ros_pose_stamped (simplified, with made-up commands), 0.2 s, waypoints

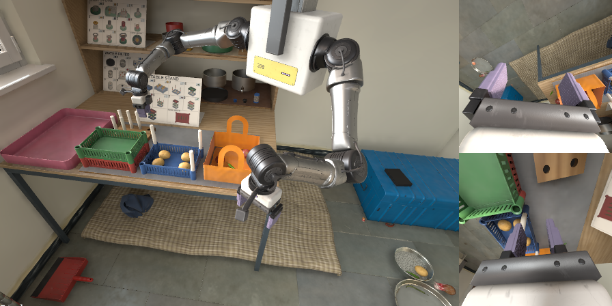R 436 -499 222, 0 0 -100, -81 -58 0, 38. L 550 301 287, 0 0 -100, 0 -100 0, 94. Base. Camera 903 499 813, -58 -51 -63, -68 73 4
right_pose: {position: {x: 0.4364, y: -0.4993, z: 0.2223}, orientation: {x: 0.890, y: -0.456, z: 0.000, w: 0.001}}
right_gripper: {position: 0.0379}
left_pose: {position: {x: 0.5503, y: 0.3011, z: 0.2872}, orientation: {x: 1.000, y: 0.000, z: 0.000, w: 0.000}}
left_gripper: {position: 0.0940}
base: {forward: 0.0000, left: 0.0000, turn_left: 0.000}

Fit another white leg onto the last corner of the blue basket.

right_pose: {position: {x: 0.4206, y: -0.5956, z: 0.2015}, orientation: {x: 0.889, y: -0.458, z: 0.000, w: 0.001}}
left_pose: {position: {x: 0.5503, y: 0.3013, z: 0.2873}, orientation: {x: 1.000, y: 0.000, z: 0.000, w: 0.000}}
base: {forward: -0.0001, left: 0.0000, turn_left: 0.000}
